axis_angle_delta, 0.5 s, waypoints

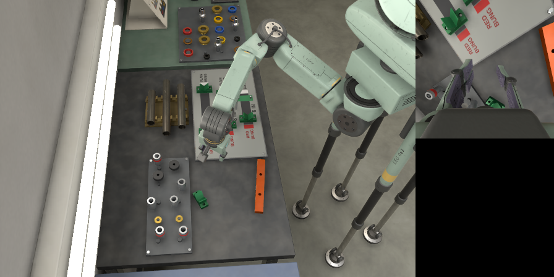R 646 -151 71, -10 -23 -97, -55 82 -13, 49. Base. Camera 998 522 1165, -26 -54 -80, -89 45 -1

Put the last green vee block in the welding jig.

position: 9.4 9.3 -1.1; rotation: 0.33 -0.29 -0.90 31.0
base: 0.0 0.0 0.0
